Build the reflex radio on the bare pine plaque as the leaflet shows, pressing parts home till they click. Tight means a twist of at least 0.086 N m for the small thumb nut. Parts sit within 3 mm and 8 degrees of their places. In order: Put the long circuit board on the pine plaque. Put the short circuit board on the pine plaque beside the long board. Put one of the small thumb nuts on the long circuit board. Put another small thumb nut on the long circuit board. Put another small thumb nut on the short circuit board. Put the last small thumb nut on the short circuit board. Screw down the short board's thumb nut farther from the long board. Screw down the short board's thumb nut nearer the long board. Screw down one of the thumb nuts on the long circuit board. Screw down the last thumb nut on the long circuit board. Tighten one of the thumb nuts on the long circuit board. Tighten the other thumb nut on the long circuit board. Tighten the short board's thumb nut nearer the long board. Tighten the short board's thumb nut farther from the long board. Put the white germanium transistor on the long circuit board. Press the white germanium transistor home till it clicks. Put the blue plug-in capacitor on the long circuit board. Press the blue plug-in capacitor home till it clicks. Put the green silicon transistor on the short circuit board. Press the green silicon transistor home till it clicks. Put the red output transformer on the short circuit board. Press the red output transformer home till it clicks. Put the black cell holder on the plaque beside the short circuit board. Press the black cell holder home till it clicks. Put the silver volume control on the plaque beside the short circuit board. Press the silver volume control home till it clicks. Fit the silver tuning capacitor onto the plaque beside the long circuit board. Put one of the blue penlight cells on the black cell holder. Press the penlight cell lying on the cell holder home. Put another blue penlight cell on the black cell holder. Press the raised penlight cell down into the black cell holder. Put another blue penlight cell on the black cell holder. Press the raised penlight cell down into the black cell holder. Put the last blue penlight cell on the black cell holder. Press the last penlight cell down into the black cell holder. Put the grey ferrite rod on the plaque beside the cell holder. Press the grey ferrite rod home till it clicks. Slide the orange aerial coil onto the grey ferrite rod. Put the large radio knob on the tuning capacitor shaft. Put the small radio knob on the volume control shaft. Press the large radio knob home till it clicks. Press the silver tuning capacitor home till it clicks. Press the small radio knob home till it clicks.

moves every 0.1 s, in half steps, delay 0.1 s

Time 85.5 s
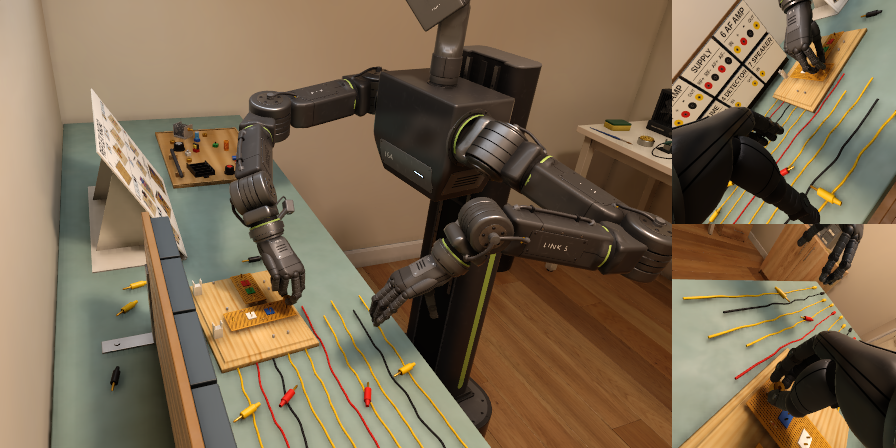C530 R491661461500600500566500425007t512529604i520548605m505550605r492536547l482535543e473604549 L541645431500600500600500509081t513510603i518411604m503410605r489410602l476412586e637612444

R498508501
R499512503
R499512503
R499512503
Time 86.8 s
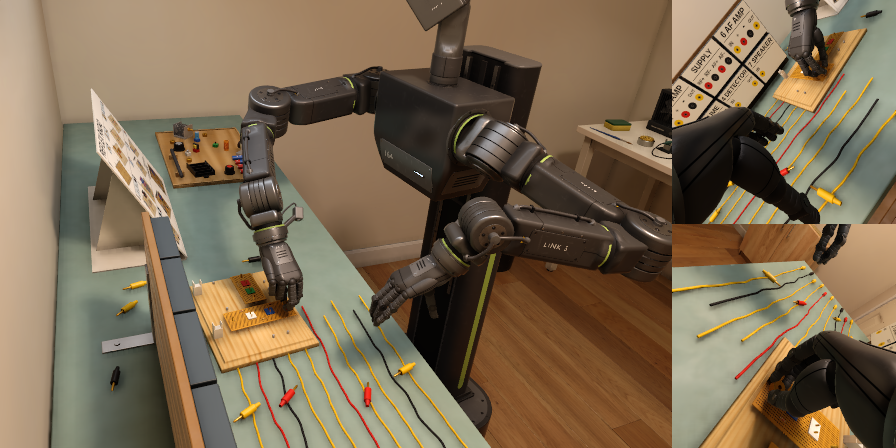C530 R491664460498600501546502411007t513529604i520547605m505550605r492536547l482535543e472602550 L541645431500600500600500509081t513510603i518411604m503410605r489410602l476412586e637612444

R502500504498606496500e524412477
R504502503498614496500e514478484
R503500501496624497500e505546487
R499498498496636500500e506600481 Le500504500
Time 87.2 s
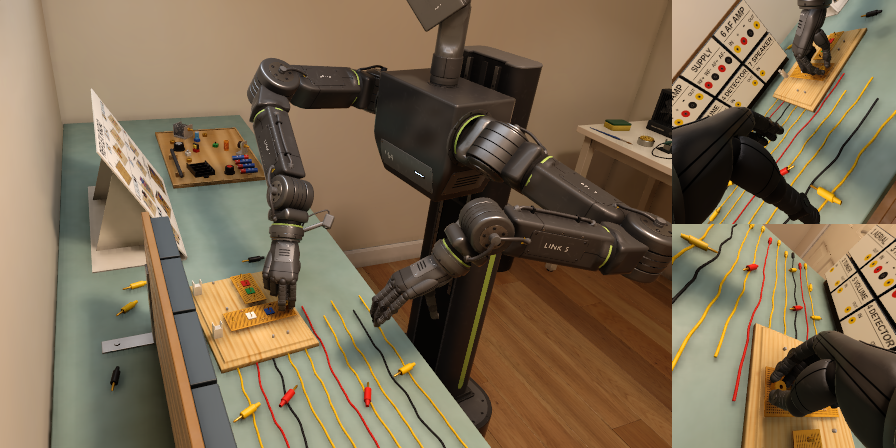C530 R491664460499600503489503401007t511530604i520547605m505552605r492536547l482535543e475587548 L541645431500600500600500509081t513510603i518411604m503410605r489410602l476412586e636612444

R496496497495640503500e523626466
R497496499496644502500
R498498501498632501500e565526428
R499498503498594501500
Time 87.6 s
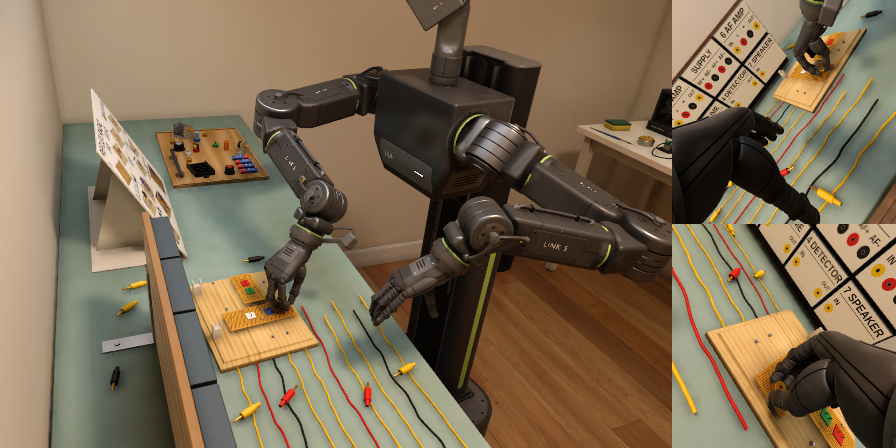C530 R491664460500600501425501434007t512529604i520547605m505551605r492536547l482535543e477602544 L541645431500600500600500509081t513510603i518411604m503410605r489410602l476412586e636613444

hold
hold
hold
hold
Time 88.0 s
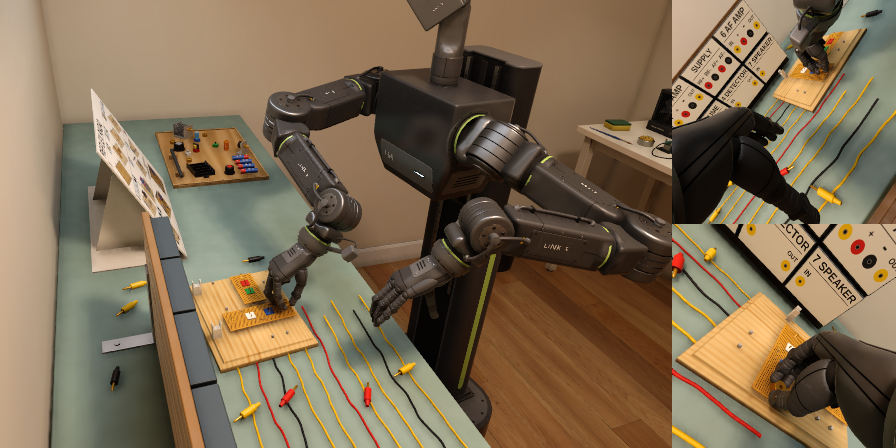C530 R491664460500600500409500460007t512529604i520547605m505551605r492536547l482535543e483601538 L541645431500600500600500509081t513510603i518411604m503410605r489410602l476412586e636613444

R500498504
Rt501509497i499497499m500494498
Rt500502500i500499500m500499500
Rt500499500i500501500m500501500
Rt500498500i500501500m500501500
Rt500498500i500502500m500502500
Rt500498500i500502500m500502500
Rt500493500i500509500m500507500r500500501l500500501
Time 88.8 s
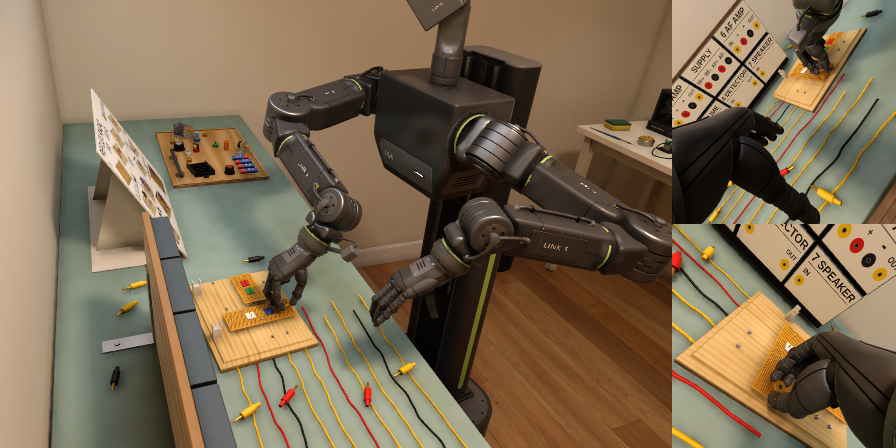C530 R491664460500600500408500460012t512527605i521550605m505554605r492536547l482535543e483601537 L541645431500600500600500509081t513510603i518411604m503410605r489410602l476412586e636613444

Rt501494500i500510500m500505500r500497503l501498502
Ri499508500m500503500r500498505l500498504
Ri499502500r500499503l500499503
R500492504m501500500r500500502l500500502e504488494
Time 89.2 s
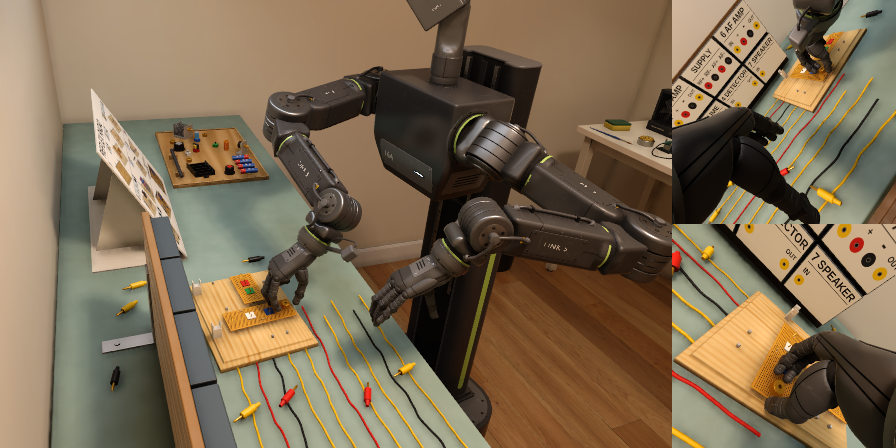C530 R491664460500600500408500460025t512521605i520559605m505558605r492534551l482533546e483601537 L541645431500600500600500509081t513510603i518411604m503410605r489410602l476412586e636613444

R498476510r500500502l500501503e497472499
R493462526500502500500e489452510
R480466563500506500500e464446540
R464474604500508500500r500500502l500500501e447438564
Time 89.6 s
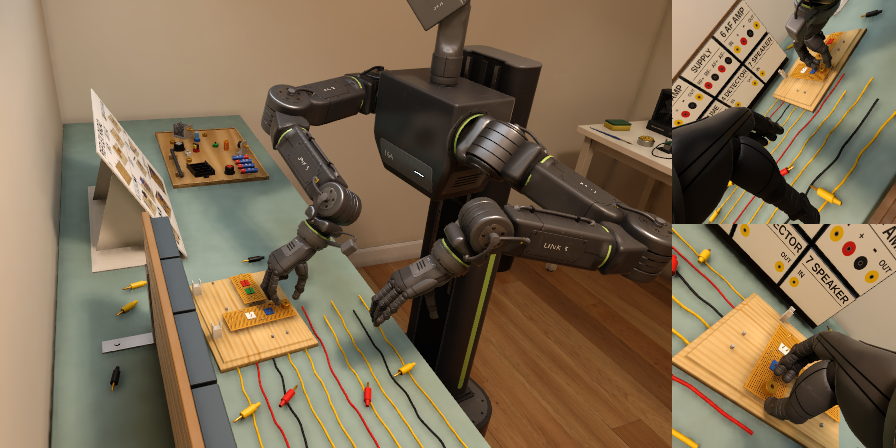C530 R490660463500600500408500461025t512521605i520558605m506558605r492534553l482534549e481595539 L541645431500600500600500509081t513510603i518411604m503410605r489410602l476412586e636613444

R452484637500512500500r500500502l501499501e439420588
R444490659502512499500e452394593
R441492670502514499500e464388598
R439492675504516498500e463408612
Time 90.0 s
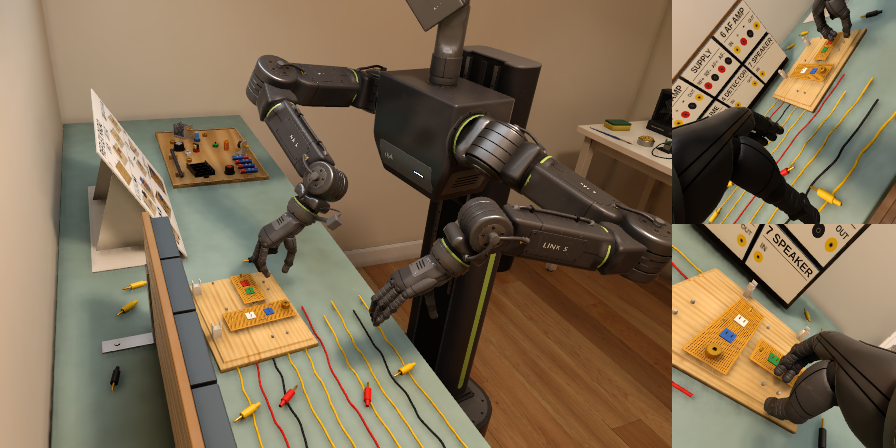C530 R481658485499600499406499466025t512521605i520558605m506558605r492534555l482533550e472580553 L541645431500600500600500509081t513510603i518411604m503410605r489410602l476412586e636613444

R440492677502516499500e468422621
R440494677502516499500e473436627
R440494677502516499500e478448636
R441494674502516499500e478472654
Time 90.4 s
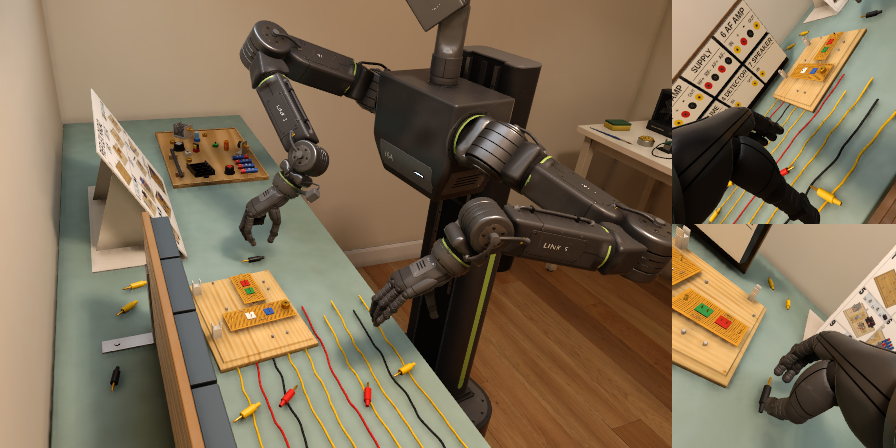C530 R471657512499600500403499474025t512521605i520558605m506558605r492534555l482533550e467569573 L541645431500600500600500509081t513510603i518411604m503410605r489410602l476412586e636613444

R441494674502516499500e482492672
R441494674502516499500e493504682
R441494674502516499500e509514694
R441494674502516499500e526546717
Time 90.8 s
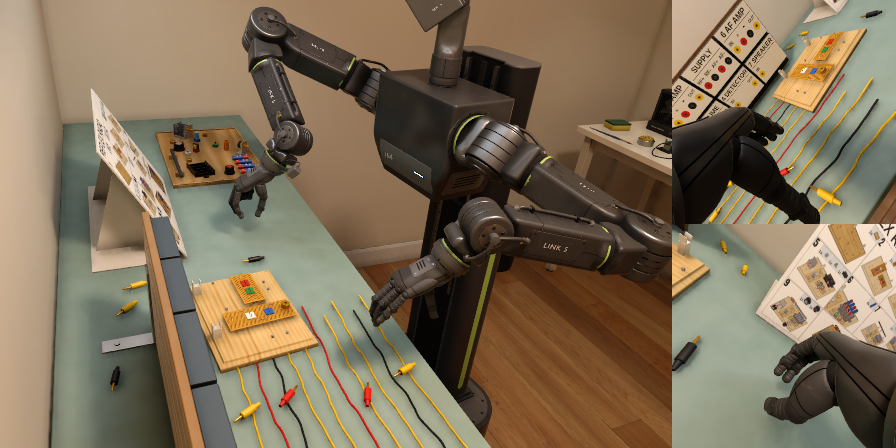C530 R461656538500600500402500482025t512521605i520558605m506558605r492534555l482533550e465568601 L541645431500600500600500509081t513510603i518411604m503410605r489410602l476412586e636613444

R443496673502518499500e548588733
R443498673502520499500e577626738
R443500673503524501500e604646716
R442500676503528501500e627642685
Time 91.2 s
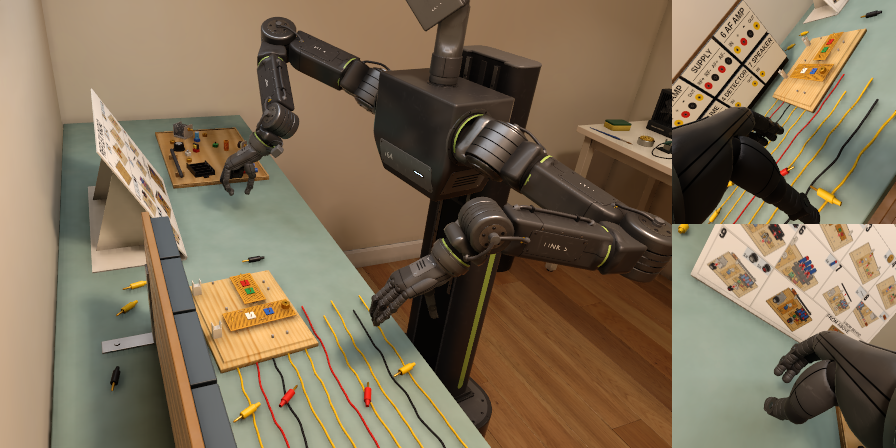C530 R453655561501600499400501491025t512521605i520558605m506558605r492534555l482533550e471578629 L541645431500600500600500509081t513510603i518411604m503410605r489410602l476412586e636613444

R440500677503530501500e639622648
R441500678503534501500e638590613 Le499500498
R441500678503536501500e625560586
R440500681504538503500e608534561
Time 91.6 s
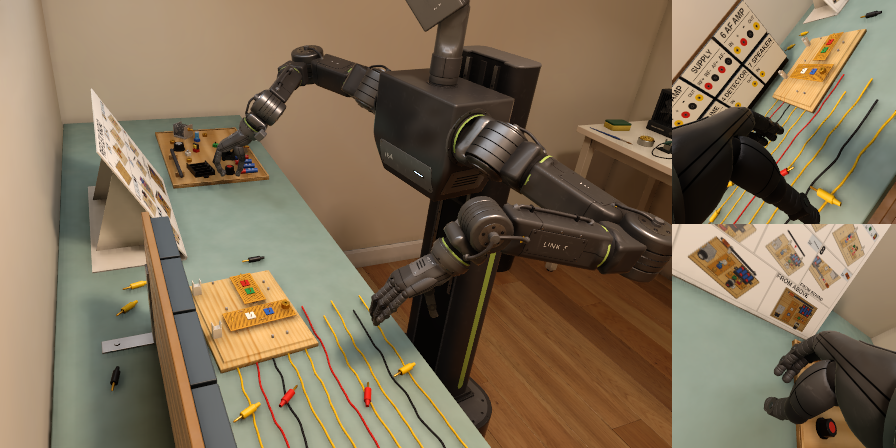C530 R443655587501600499400501506025t512521605i520558605m506558605r492534555l482533550e491599656 L541645431500600500600500509081t513510603i518411604m503410605r489410602l476412586e636613444

R440498681504540503500e590520543
R439498679504542503500e573518531
R440498677503544501500
R439498675501544502500
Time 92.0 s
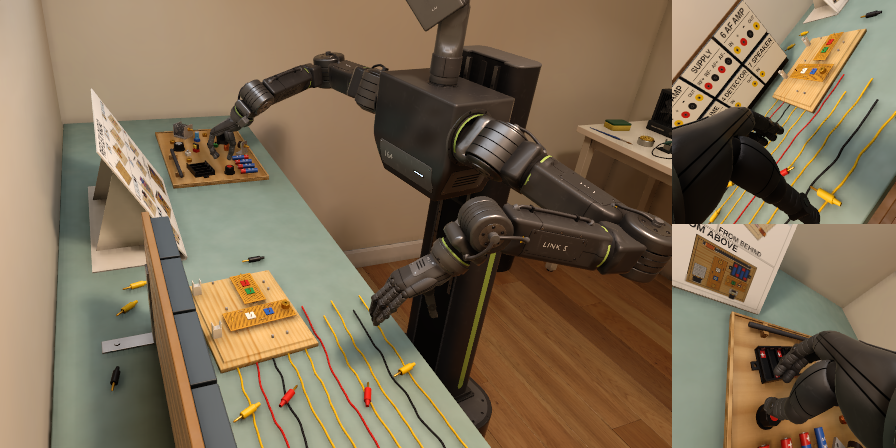C530 R432655618500600500405500530025t512521605i520558605m506558605r492534555l482533550e508604665 L541645431500600500600500509081t513510603i518411604m503410605r489410602l476412586e636613444

R441498674501544502500
R441498674501544502500
R441498674503544501500e495500498
R439498675503544501500e479498493
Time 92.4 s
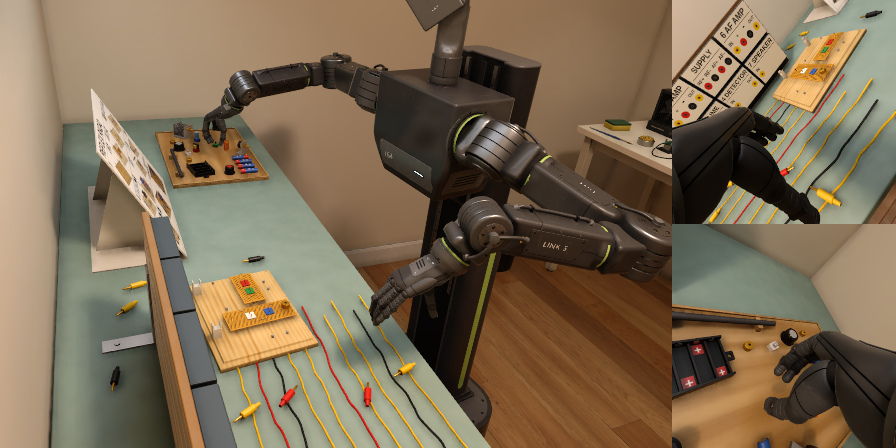C530 R423655645501600499414501551025t512521605i520558605m506558605r492534555l482533550e511604666 L541645431500600500600500509081t513510603i518411604m503410605r489410602l476412586e636613444

R439498675503544501500e467498487
R440498672503544501500
R443500669503542501500
R447504655503540501500
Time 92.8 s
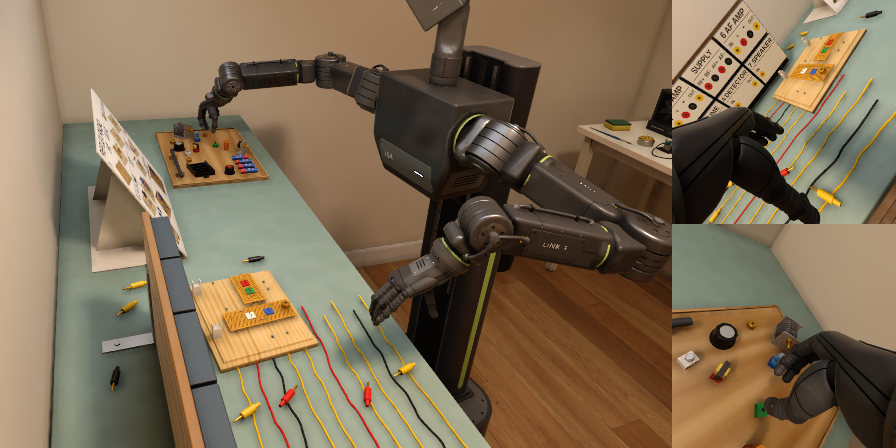C530 R413656672501600499428502570025t512521605i520558605m506558605r492534555l482533550e505603663 L541645431500600500600500509081t513510603i518411604m503410605r489410602l476412586e636613444

R459518625504532503500
R471526590504524503500
R484522553
hold
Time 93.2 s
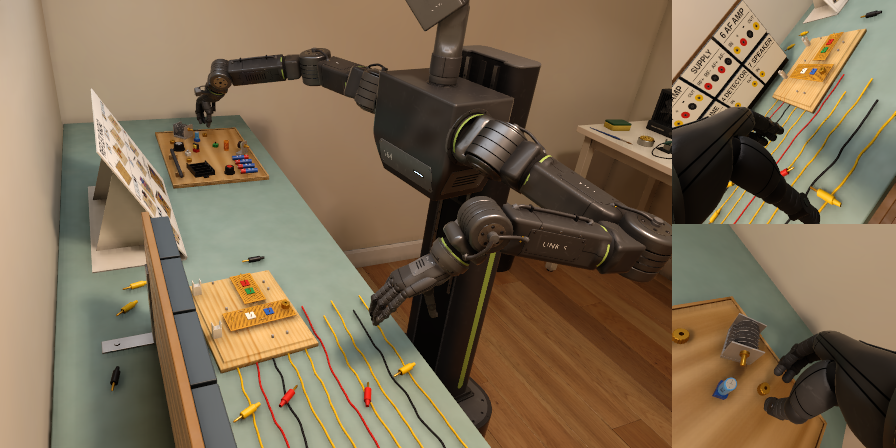C530 R407659687501600499439501579025t512521605i520558605m506558605r492534555l483533550e496601659 L541645431500600500600500509081t513510603i518411604m503410605r489410602l476412586e636613444

hold
hold
hold
R500498500
hold
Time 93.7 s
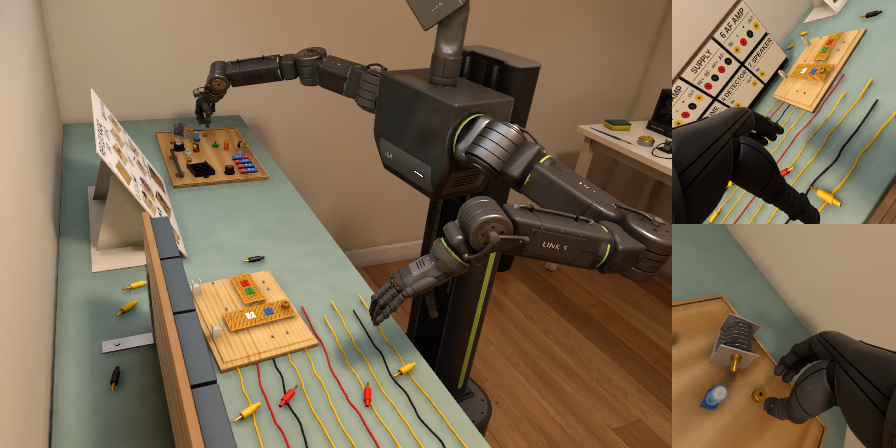C530 R406660689500600500440500580025t512521605i520558605m506558605r492534555l483533550e494600658 L541645431500600500600500509081t513510603i518411604m503410605r489410602l476412586e636613444

hold
R501518497499500503500
R500536496
R500546496
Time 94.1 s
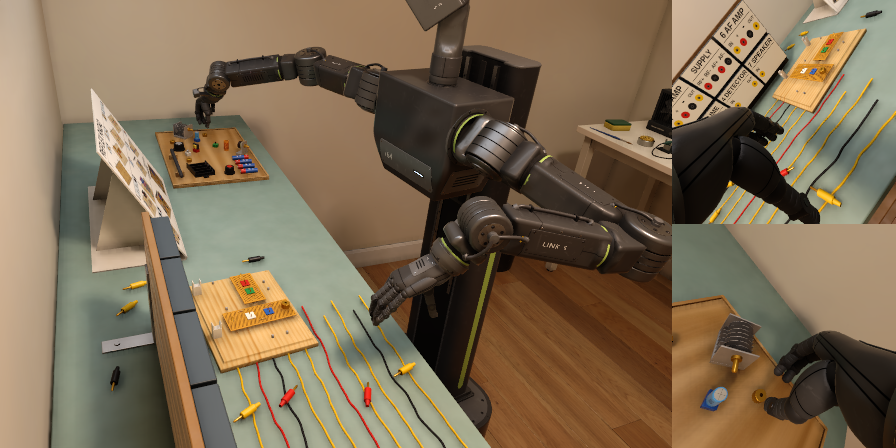C530 R406660689500600500440500580025t512521605i520558605m506558605r492534555l483533550e493600657 L541645431500600500600500509081t513510603i518411604m503410605r489410602l476412586e636613444

R501542497498500501500
R502528499
R504514498
hold
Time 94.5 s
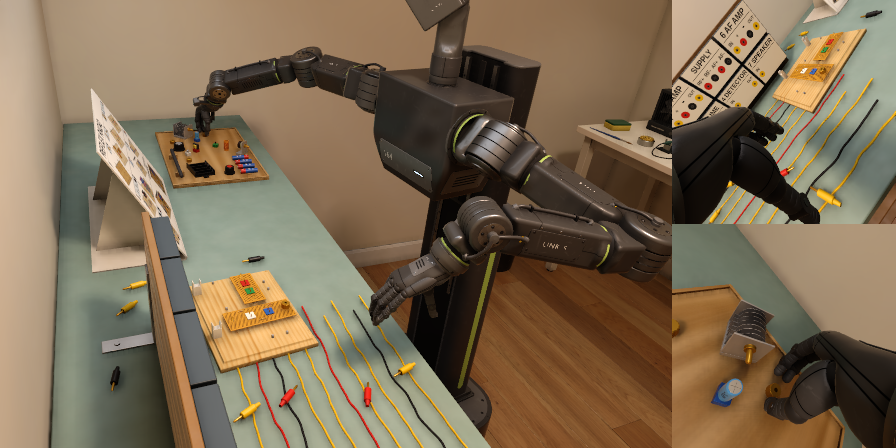C530 R406668689499600499440500580025t512521605i520558605m506558605r492534555l483533550e491601656 L541645431500600500600500509081t513510603i518411604m503410605r489410602l476412586e636613444

hold
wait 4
R504498498
R503498496
hold
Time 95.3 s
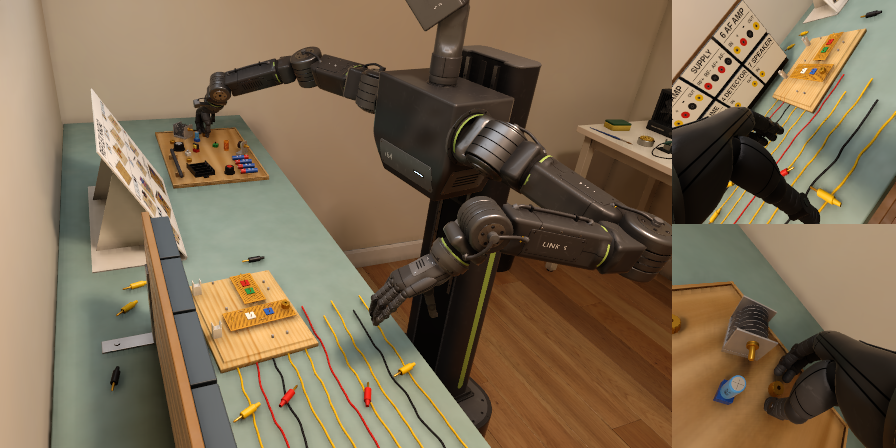C530 R406668688499600499440500580025t512521605i520558605m506558605r492534555l483533550e491601656 L541645431500600500600500509081t513510603i518411604m503410605r489410602l476412586e636613444

hold
hold
Rt500503500i500497500m500497500
Rt500505500i500495500m500494500
Rt500505500
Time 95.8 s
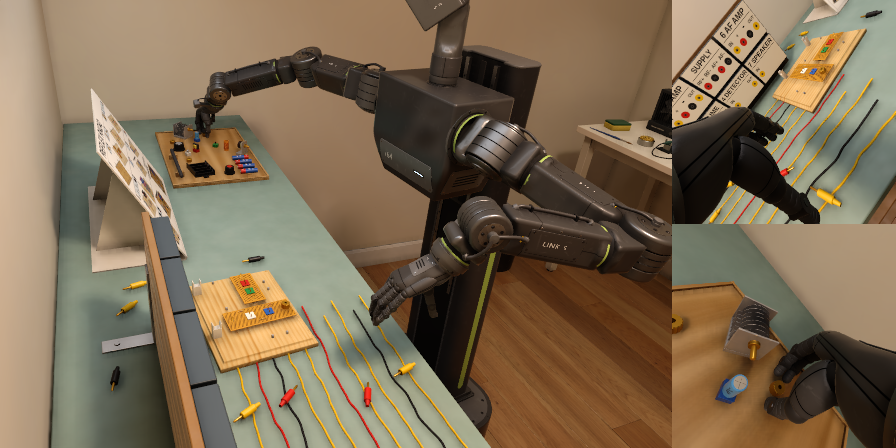C530 R406668688499600499440500580022t513522605i520557605m506557606r492534555l483533550e492601656 L541645431500600500600500509081t513510603i518411604m503410605r489410602l476412586e636613444

Rt500505500i500495500m500494500
Rt500505500i500495500m500494500
Rt500505500i500495500m500494500
Rt500500499i500495500m500499500
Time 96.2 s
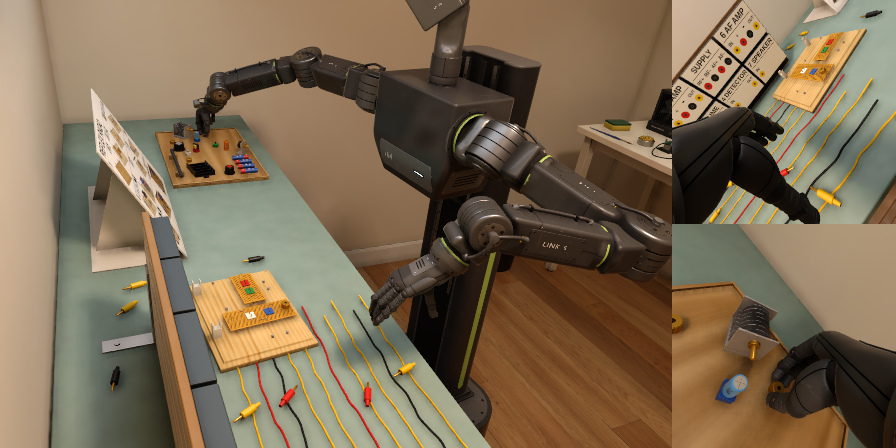C530 R406668688499600499440500580011t513527605i520551605m506551606r492534555l483533550e492601656 L541645431500600500600500509081t513510603i518411604m503410605r489410602l476412586e636613444

Ri500494500m500500499
Rt500507498i500498499m499496498
Rt501513497i499498498m499493497r500500499l500500499
Rt501515496i499498498m499492497r500500497l500500498
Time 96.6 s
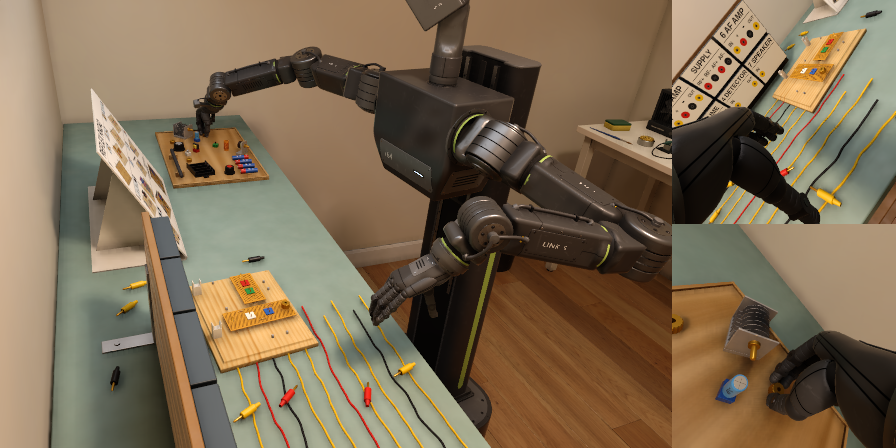C530 R406668688499600499440500580010t512526604i520547606m505550606r492534555l483533550e492601656 L541645431500600500600500509081t513510603i518411604m503410605r489410602l476412586e636613444

R503494501i499496498
R503486501t501511497l501500498
R503464501i499495498r500500498l501500498
R502440499t500511497r500500498
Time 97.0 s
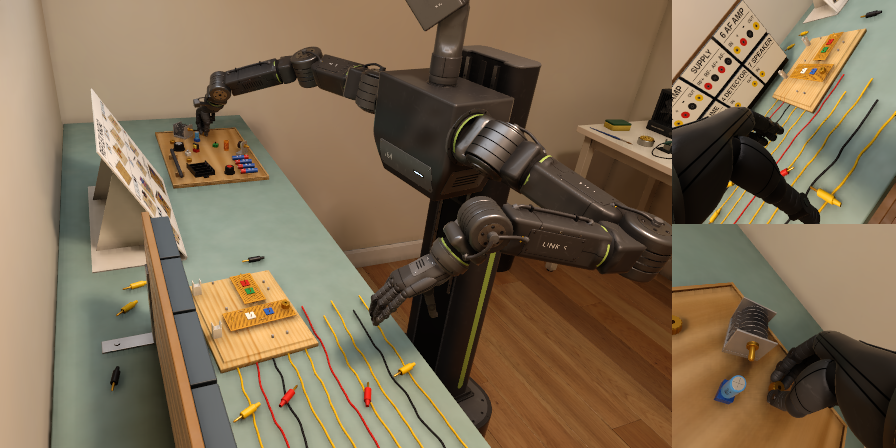C530 R406667688499600499440500580008t513528604i520548605m505550606r492534552l483533548e492601656 L541645431500600500600500509081t513510603i518411604m503410605r489410602l476412586e636613444

R502420499
R503410501r499500498l500500498
R503410501t500513496i499495499m500492497r499500498
R503418501t500515495i499494498l500500498
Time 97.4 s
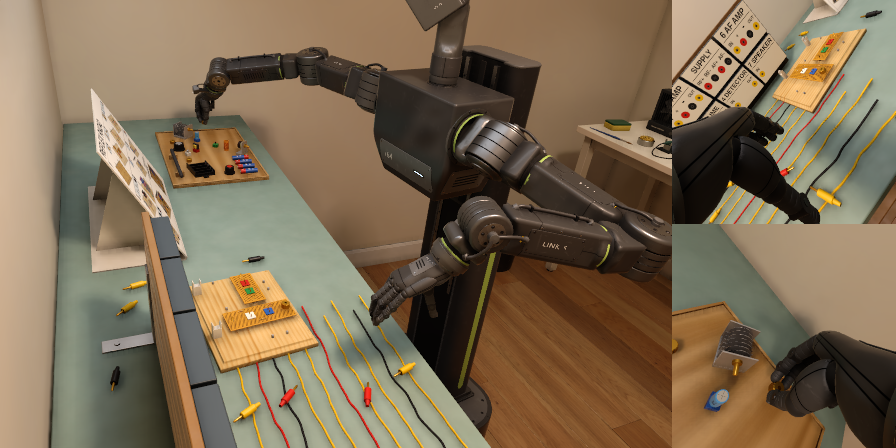C530 R406655688499600499440500580008t513528605i520548605m505549606r492533550l483533546e495600658 L541645431500600500600500509081t513510603i518411604m503410605r489410602l476412586e636613444

R502440499t500516494m500491496r500501498
R502466499i498493497l500501499
Rl500501499
Rr500501499
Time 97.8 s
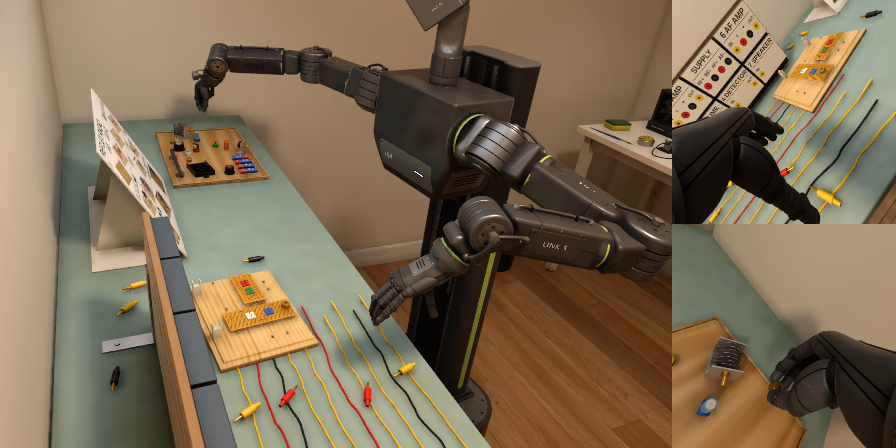C530 R406647688499600499440500580007t513529604i520548605m505550606r492534548l482534544e496599659 L541645431500600500600500509081t513510603i518411604m503410605r489410602l476412586e636613444

Rt499511497i499496499m500492497l500501499
Rr500501499
Rr500501500 B500500501
B498495510
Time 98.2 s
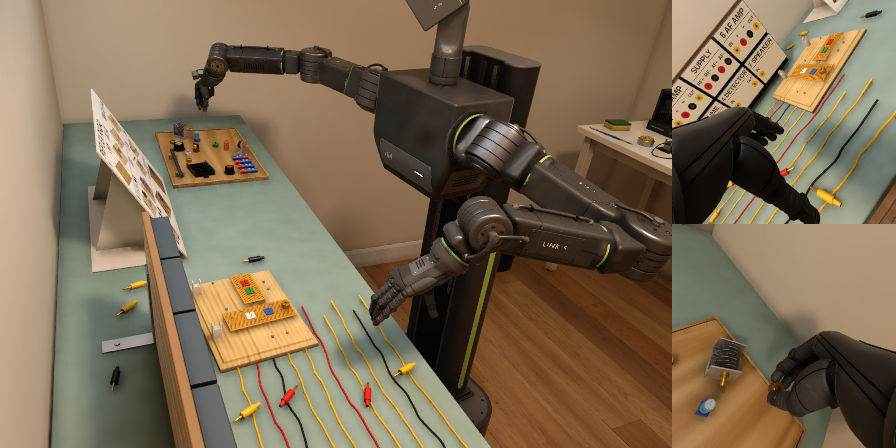C530 R406646688499600499440500580008t513528605i520548605m505550606r492535547l482535543e496599659 L541645431500600500600500509081t513510603i518411604m503410605r489410602l476412586e636613444

B496488527
B494480545
B493474557
B492471563
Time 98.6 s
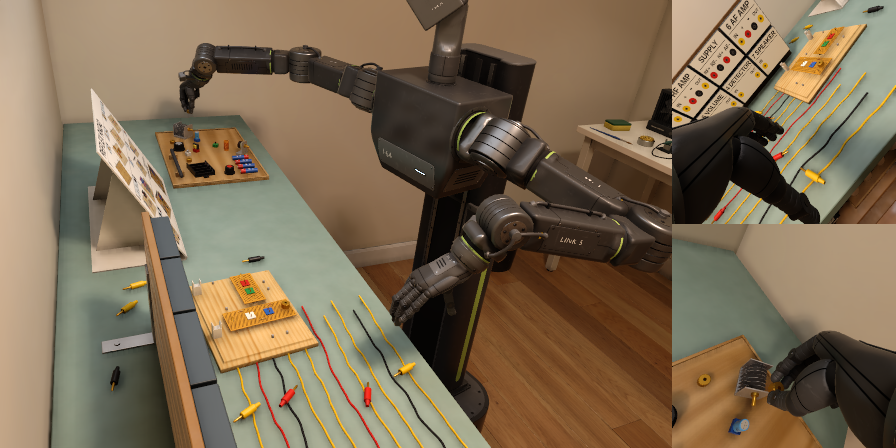C530 R394646677499600499433500574008t512528605i520548605m505550606r492535547l482535543e488599658 L551645434500600500598500518081t513510603i518411604m503410605r489410602l476412586e643613453

B492472561
B493477552
B495484537
B498492518
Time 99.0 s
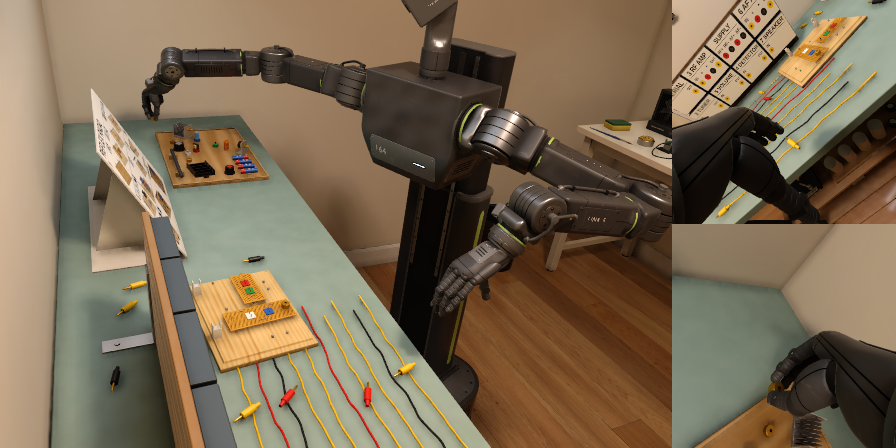C530 R372647657500600499422501562008t512528605i520548605m505550606r492535547l482535543e468599652 L568644443500600500594500534081t513510603i518411604m503410605r489410602l476412586e657613477

hold
hold
hold
hold
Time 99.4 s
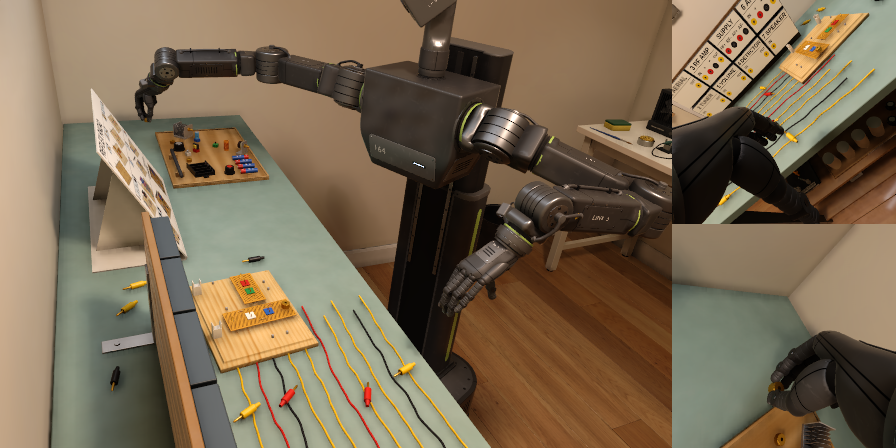C530 R371646654500600499421500561008t512528605i520548605m505550606r492535547l482535543e465599650 L570645443500600500593500536081t513510603i518411604m503410605r489410602l476412586e659613482

hold
hold
hold
R520498472500490500500
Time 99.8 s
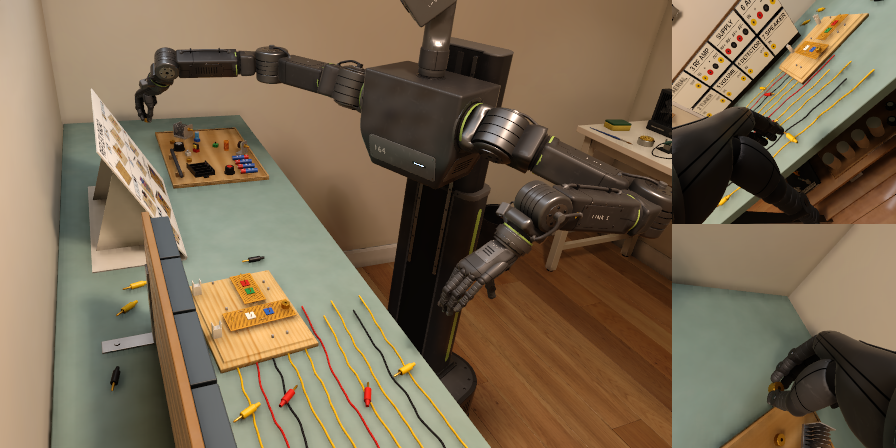C530 R371647654500600499421500561008t512528605i520548605m505550606r492535547l482535543e465599650 L570645444500600500593500536081t513510603i518411604m503410605r489410602l476412586e659613481

R539498443500480500500
R564498404500466500500
R582496377500456500500t500513495i499495498m500491495r499501499
R595496358500448500500t500514495i499494498m500490495
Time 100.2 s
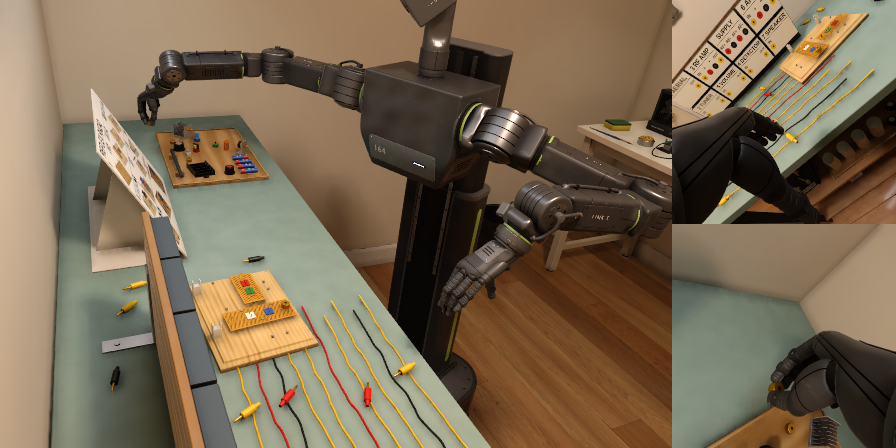C530 R378647642500600499413500549008t512528605i520548605m505550606r492536547l482535543e471601656 L570645444500600500593500536081t513510603i518411604m503410605r489410602l476412586e659613481

R601496348500444500500t500516495e543518532
R604498344498444501500e535514525
R604498344498442501500e523512515
R604498344499442498500t501516494e510506506
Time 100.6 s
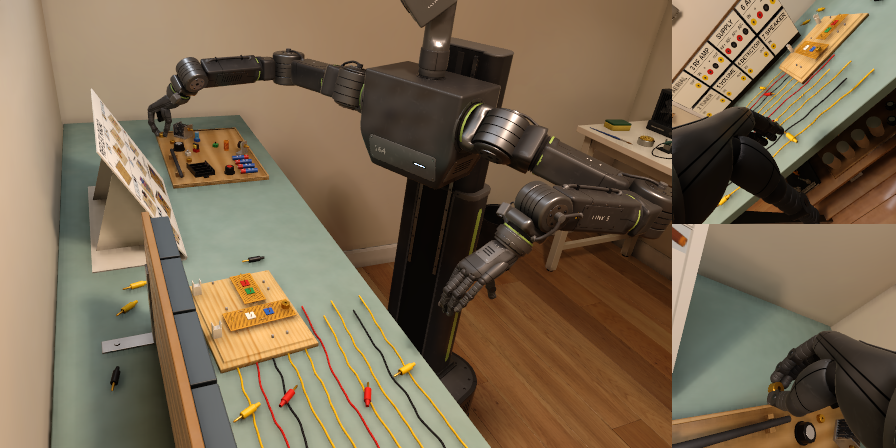C530 R391646621499600500403499525008t512528605i520547605m506550606r491536547l482535543e476603660 L570645444500600500593500536081t513510603i518411604m503410605r489410602l476412586e659613481

R604498344499442498500e496502495
R603498342499444498500
R603498342499444498500
R600500341499442498500
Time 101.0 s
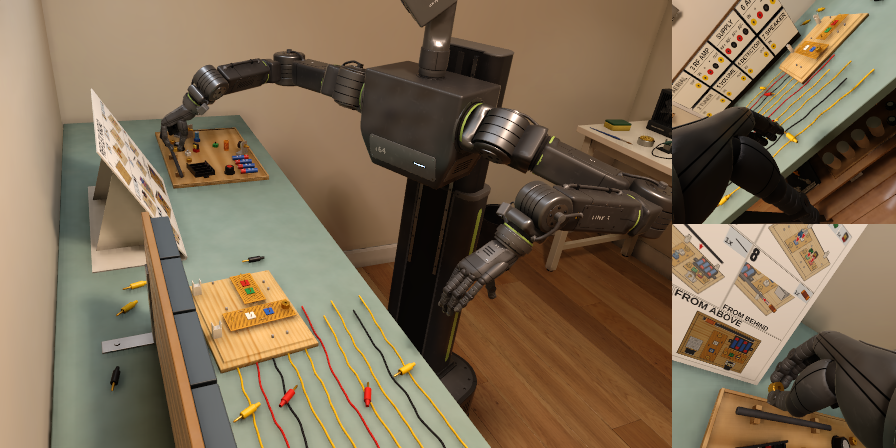C530 R407646597499600500400499494008t512528605i520548605m506550606r491536547l482535543e476604660 L570645444500600500593500536081t513510603i518411604m503410605r489410602l476412586e659613481

R600500341499442498500
R595502340499442498500
R594504338499442498500
R589504336499442498500
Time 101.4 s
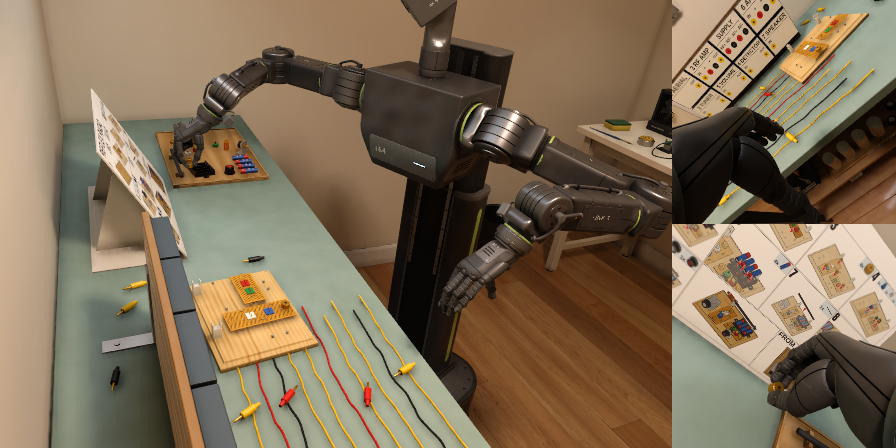C530 R424647569499600500408499461008t512528605i520548605m506550606r491536547l482535543e466600652 L570645444500600500593500536081t513510603i518411604m503410605r489410602l476412586e659613482

R585506333499442498500
R580506331497442499500e419468380 Le500502500
R576508329497442499500
R572508329498442501500
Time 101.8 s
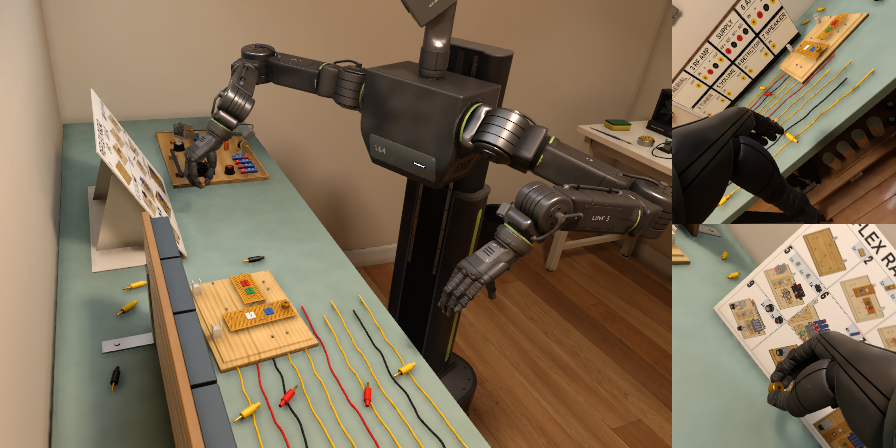C530 R435648546499600500422499438008t512528605i520548605m506550606r491536547l482535543e456597639 L570645444500600500593500536081t513510603i518411604m503410605r489410602l476412586e659613481

R567510329500442500500
R564512326500444500500
R562512322500444500500e470484330
R560512323498444501500e484486332
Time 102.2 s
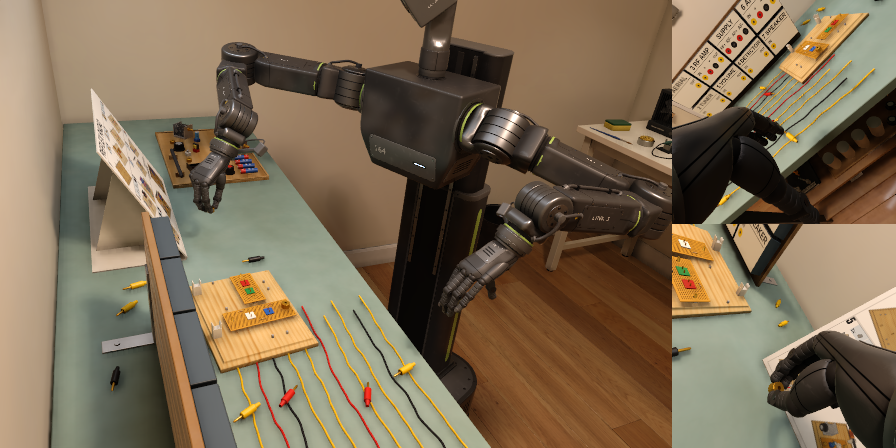C530 R445650519499600501444500417008t512528605i520548605m506550606r491536547l482535543e447592616 L570645443500600500593500536081t513510603i518411604m503410605r489410602l476412586e659613482

R560512323498442501500
R560512323497442499500
R560512323497442499500
R560512323497444499500
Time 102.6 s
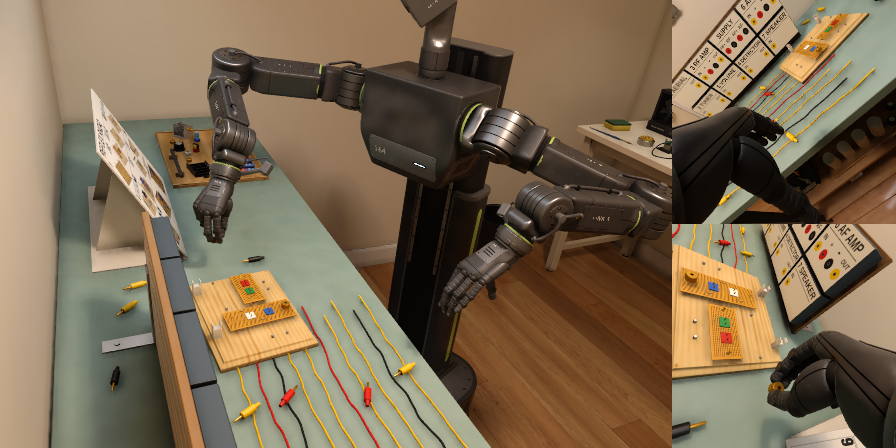C530 R454652492499600501472501404008t512528605i520548605m506550606r491536547l482535543e445591589 L570645443500600500593500536081t513510603i518411604m503410605r489410602l476412586e659613482

R558510324497444499500
R557512327498446501500
R555514335496448502500
R547524363496456500500
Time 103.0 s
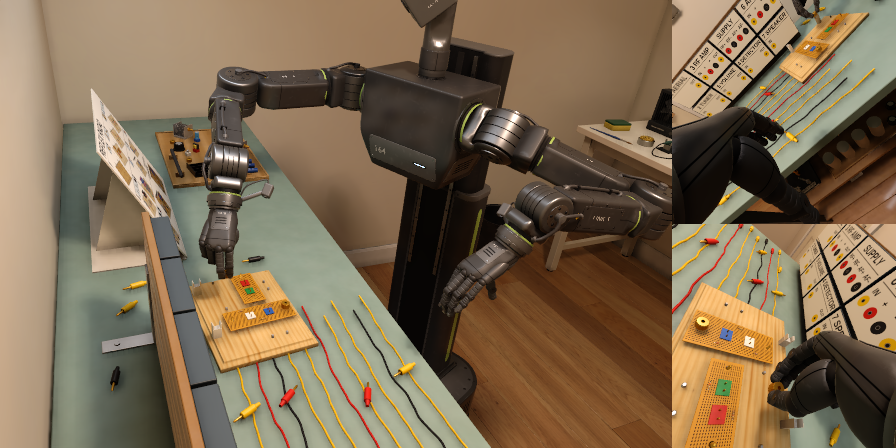C530 R463654465499600502502502400008t512528605i520548605m506550606r491536547l482535543e453596564 L570645443500600500593500536081t513510603i518411604m503410605r489410602l476412586e659613482

R537534399496466500500
R525530441t502516495m498489495
R513518471
hold
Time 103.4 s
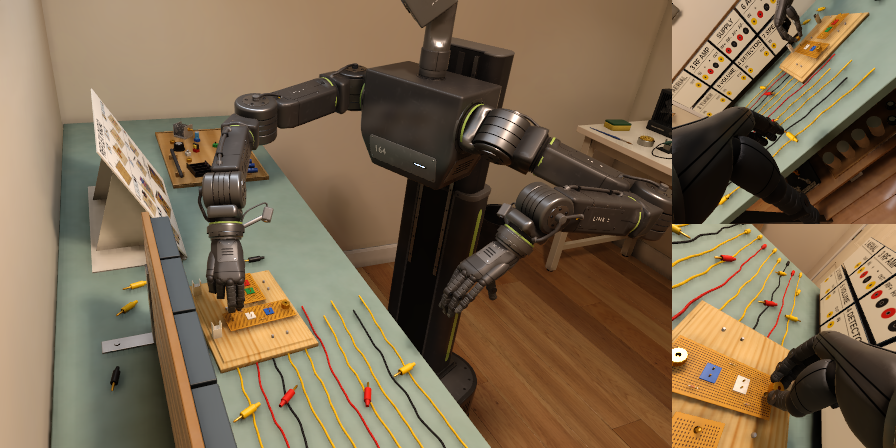C530 R468659448499600501520501402007t513529605i520548605m505549606r491536547l482535543e467605544 L570645443500600500593500536081t513510603i518411604m503410605r489410602l476412586e659613482

Rt501511496i499496498m500492496
Rt500511496
Rt499511496
Rm500493497
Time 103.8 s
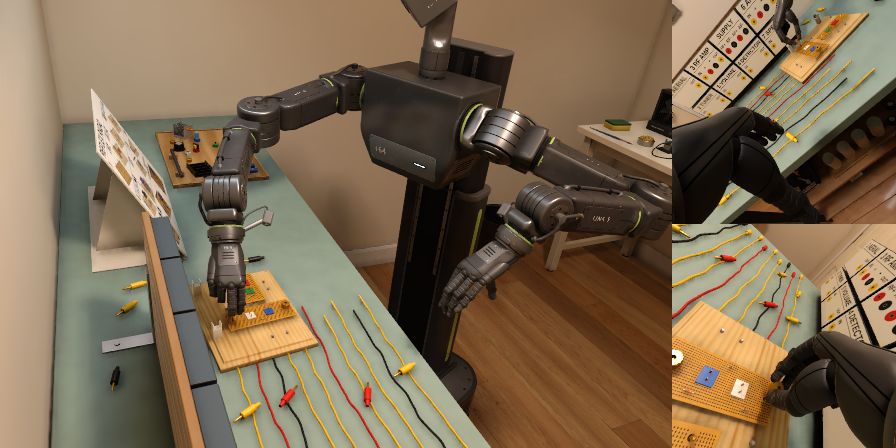C530 R468659448499600500520500402008t514528605i520548605m505549606r491536547l482535543e468606544 L570645443500600500593500536081t513510603i518411604m503410605r489410602l476412586e659613482

hold
R500498504
R499498507
hold
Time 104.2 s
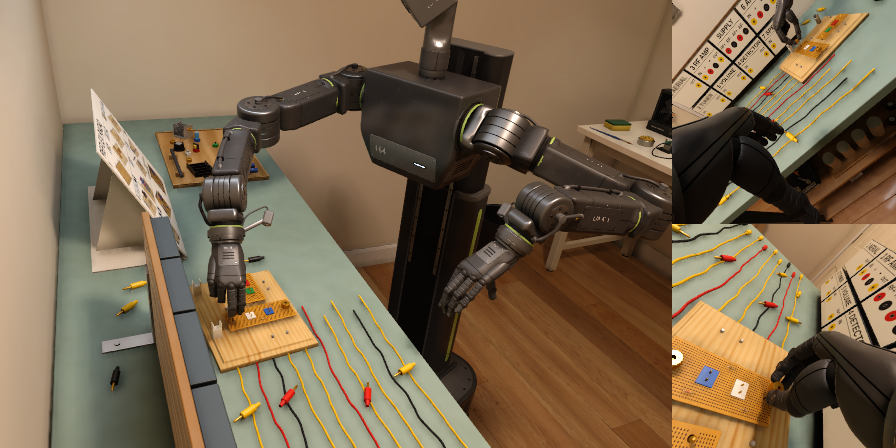C530 R468659448499600500520500402008t514528605i520548605m505549606r491536547l482535543e468606544 L570645443500600500593500536081t513510603i518411604m503410605r489410602l476412586e659613482

hold
hold
hold
R495502504t498512497i499496499
R494504505
